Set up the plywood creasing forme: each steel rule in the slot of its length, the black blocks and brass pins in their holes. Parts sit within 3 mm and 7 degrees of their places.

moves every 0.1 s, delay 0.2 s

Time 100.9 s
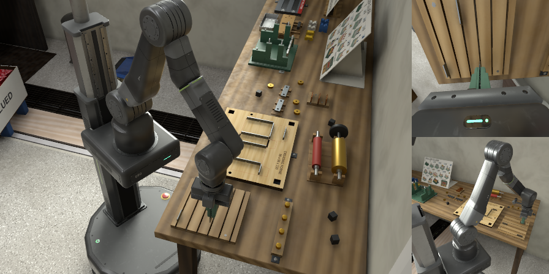C542 R508748438500600500595500469002e477617490

R512499551
R513500552
R512500552
R512499551
R513499551
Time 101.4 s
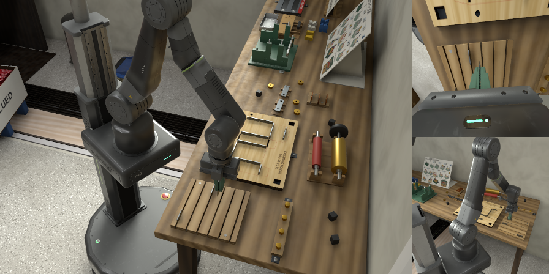C542 R514747464500600499595500469002e477613505

R512500551
R511503547
R510505540
R507508528
R504510516
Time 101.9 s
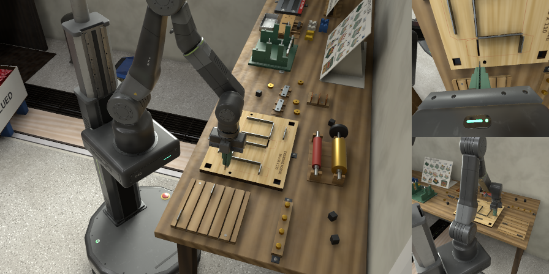C542 R521748491500600499595500469002e478612518

R502507507
R500502502
hold
hold
hold
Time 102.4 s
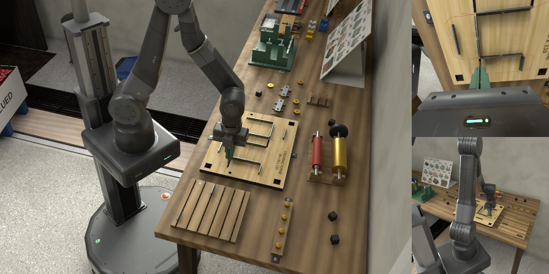C542 R523751498500600500595500469002e481613520

hold
R499500499
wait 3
R499503500
R499507500
R500509500
R500508500
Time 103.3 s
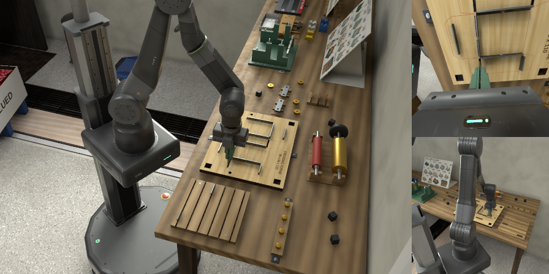C542 R523753498500600500595500469002e483614519

R499507500
R498507500
R499508499
R499506499
R499503500
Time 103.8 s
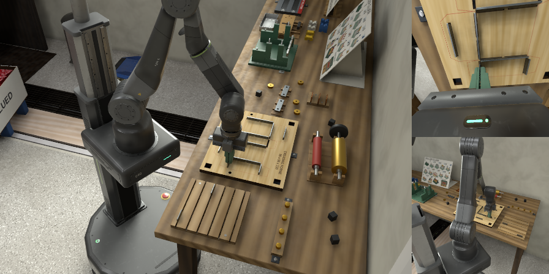C542 R523757498500600500595500469002e488616519

hold
hold
R499501500500500500516
hold
hold
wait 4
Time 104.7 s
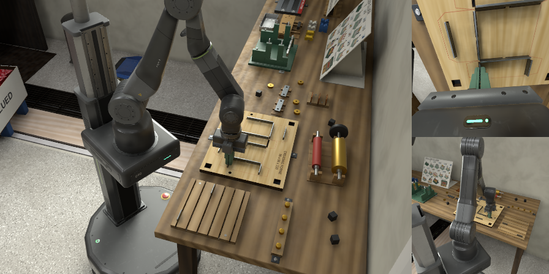C542 R523758498500600500595500469003e488616519

hold
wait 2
R499494500
R498488499
R495481494
R490478487
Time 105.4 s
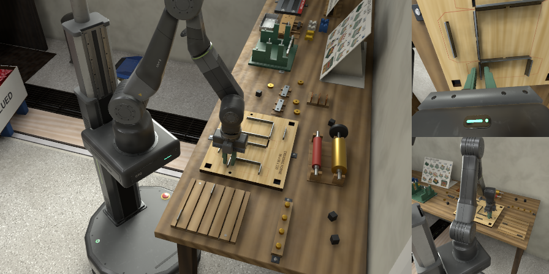C542 R523757498500600500595500469018e486615519

R483484477
R477492468
R473497462
R470499459
R469500458
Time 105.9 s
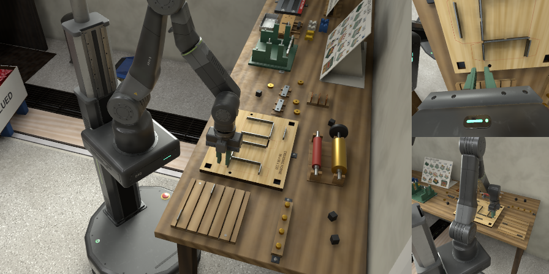C542 R515749486500600500595500469018e475611513

R469500458
R470500459
R470500458
R470500458
R470500459
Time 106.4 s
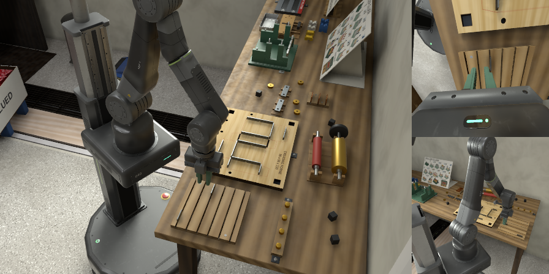C542 R498749463501600501595500469018e470611501

R473499463
R477500468
R484503478
R490505487
R496503494
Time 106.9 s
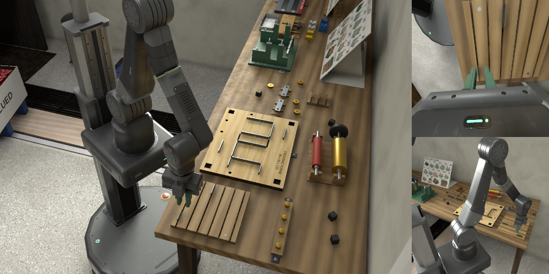C542 R484749443501600501595500469018e466613490

R499501499
hold
hold
hold
hold
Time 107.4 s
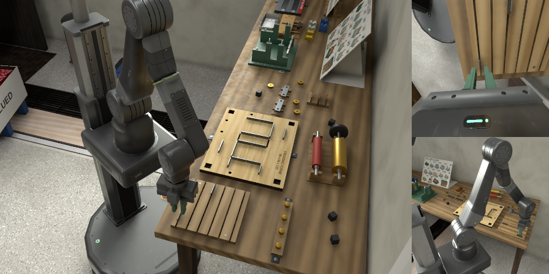C542 R482751440500600500595500469018e466614488

hold
R500499502
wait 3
R499504500
R499509500
R500512500
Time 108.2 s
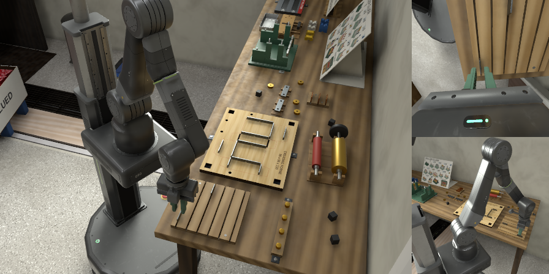C542 R482751441500600500595500469018e467614488

R500512501
R499510501
R499507500
hold
hold
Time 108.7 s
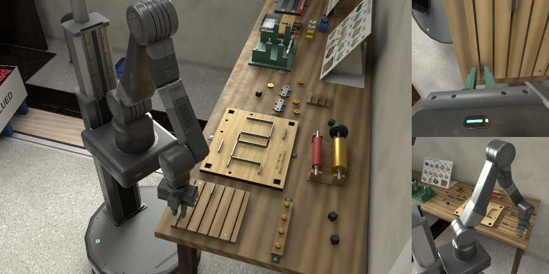C542 R482757441500600500595500469018e470617483

R500499501500500500482
hold
hold
hold
hold
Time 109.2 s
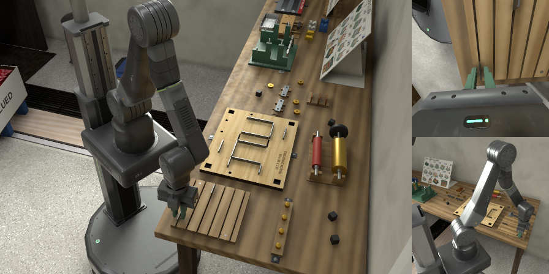C542 R482757441500600500595500469002e470617483

hold
R499494501
R500487501
R501479503
R503476507
R508482516
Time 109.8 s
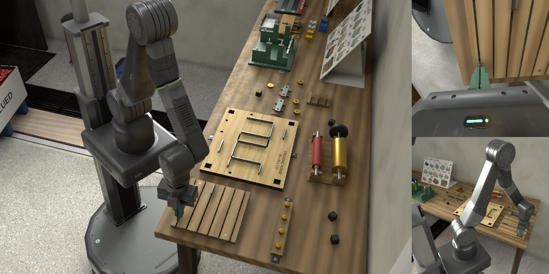C542 R482754441500600500595500469002e467615487

R514491526
R520496536
R524499543
R525499547
R526500548
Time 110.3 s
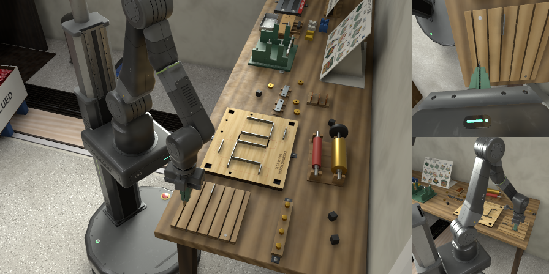C542 R490747454500600500595500469002e467610500

R526500547
R526500547
R526500547
R526500547
R527499547
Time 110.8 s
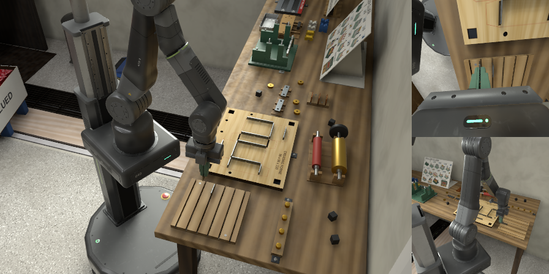C542 R504747480500600499595500469002e470609513

R527499547
R526500547
R526500547
R527500547
R526500546
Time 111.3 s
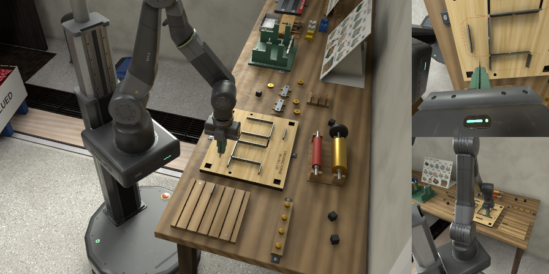C542 R519747506500600499595500469002e474610525

R524502542
R521505536
R515508525
R509510515
R504507507
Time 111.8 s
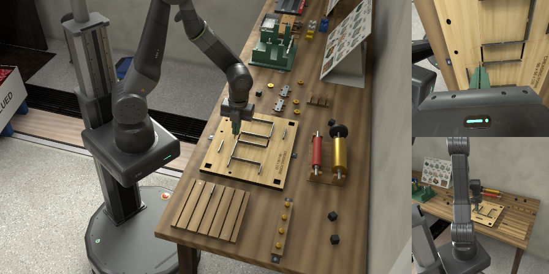C542 R532749529500600500595500469002e482613535

hold
hold
hold
hold
hold
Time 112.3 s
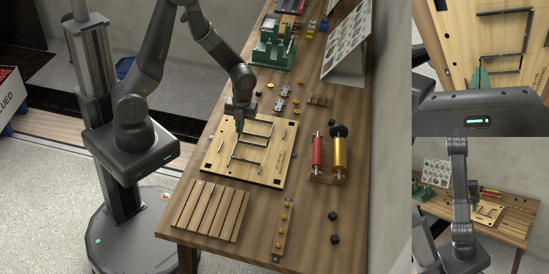C542 R534751531500600500595500469002e484614536

R499500499
R499500498
hold
R499499499
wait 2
R499504500
R499508500
R499509500
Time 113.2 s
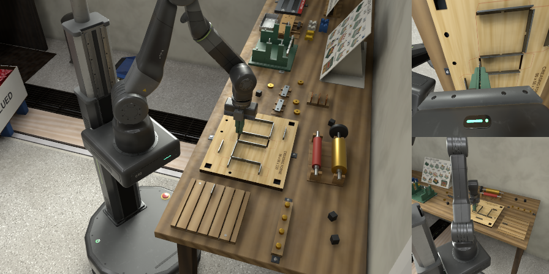C542 R534751531500600500595500469002e485615536

R499507499
R500507499
R500507500
R499507500
R499506499
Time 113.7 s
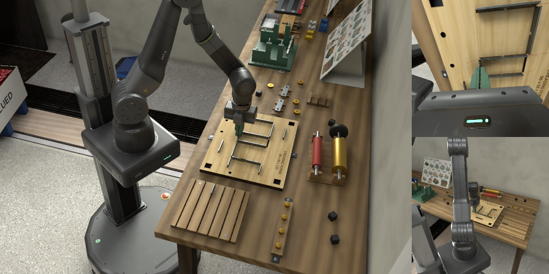C542 R534756531500600500595500469002e489617537

R499503499
hold
hold
R499501500500500500516
hold
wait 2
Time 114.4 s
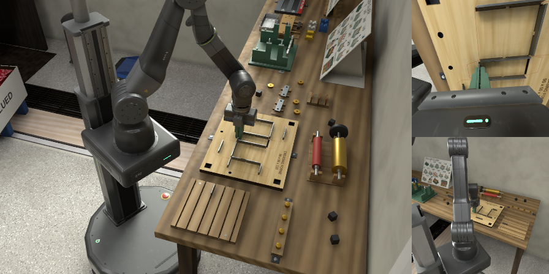C542 R534758531500600500595500469002e490618538

hold
hold
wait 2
R499494499
R499488498
R497482493
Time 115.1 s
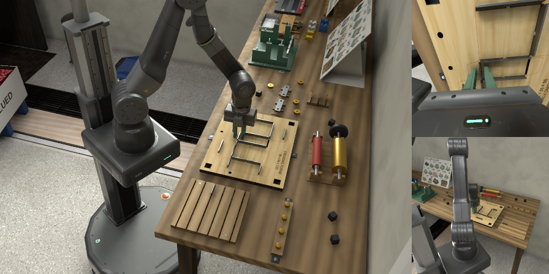C542 R533757531500600500595500469018e489617537

R494479485
R489484474
R485492464
R483497457
R482499454
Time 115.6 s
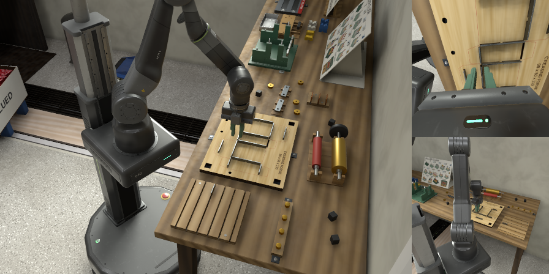C542 R529749520500600500595500469018e481612530

R480500453
R480500452
R481499452
R481499452
R480500452
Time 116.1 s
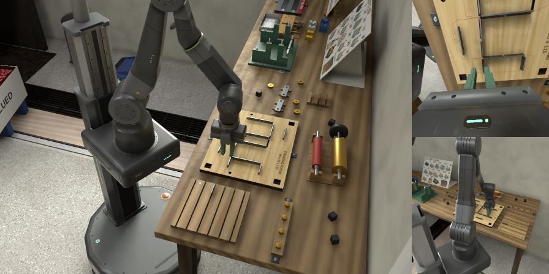C542 R519749494500600501595500469018e477611518

R480500453
R483500458
R486500464
R490503474
R493505485
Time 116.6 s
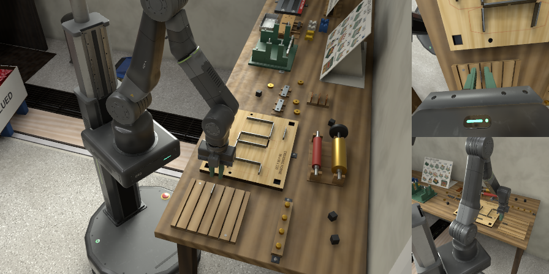C542 R510749470500600501595500469018e475612506

R497503493
hold
hold
hold
hold
hold
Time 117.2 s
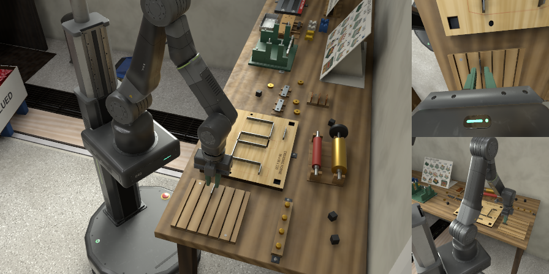C542 R508751466500600500595500469018e476613503

R500500502
hold
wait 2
R499504500
R499509500
R499512500
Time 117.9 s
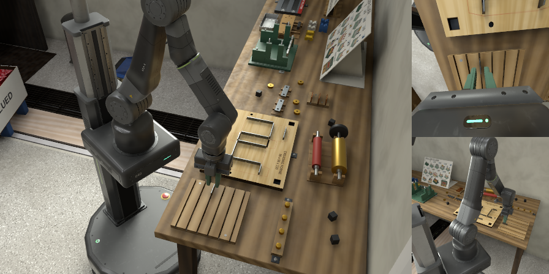C542 R508751467500600500595500469018e477613503

R499512500
R499510500
R499506500
R499503500
hold
